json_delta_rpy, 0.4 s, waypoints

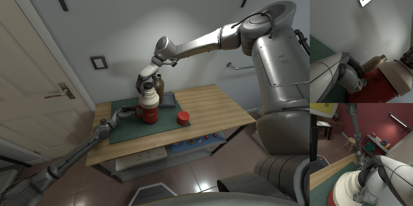R 598 -71 1123, -2 0 -100, -32 95 1, 62, tips 12 10 134, 25 88 135, 7 89 135, -11 81 131. L 603 35 964, 1 -100 0, -100 -1 0, 8, tips 17 -38 133, 25 -62 135, 7 -62 135, -11 -62 131. Base. Head -11 46. Camera 135 -15 1497, 68 -14 -72, -19 -98 0

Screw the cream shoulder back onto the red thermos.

{"right": {"position": {"x": 1.1, "y": -0.9, "z": 0.1}, "rotation": {"roll": -0.1, "pitch": -0.4, "yaw": 0.0}, "grip": 0.61, "thumb": {"thumb_x": 0.0, "thumb_y": -1.1, "thumb_z": 0.0}, "index": {"index_x": 0.1, "index_y": 1.1, "index_z": 0.0}, "middle": {"middle_x": 0.1, "middle_y": 1.1, "middle_z": 0.0}, "ring": {"ring_x": -0.1, "ring_y": 0.7, "ring_z": -0.1}}, "left": {"position": {"x": -0.6, "y": 0.0, "z": -0.6}, "rotation": {"roll": 0.0, "pitch": 0.2, "yaw": 0.0}, "grip": 0.08, "thumb": {"thumb_x": 0.0, "thumb_y": 1.2, "thumb_z": 0.1}, "index": {"index_x": -0.1, "index_y": -1.1, "index_z": 0.0}, "middle": {"middle_x": 0.1, "middle_y": -1.0, "middle_z": 0.0}, "ring": {"ring_x": 0.0, "ring_y": -1.0, "ring_z": 0.0}}, "base": {"forward": 0.1, "left": -0.1, "turn_left": 0.0}, "head": {"pan": 0.0, "tilt": -0.1}}
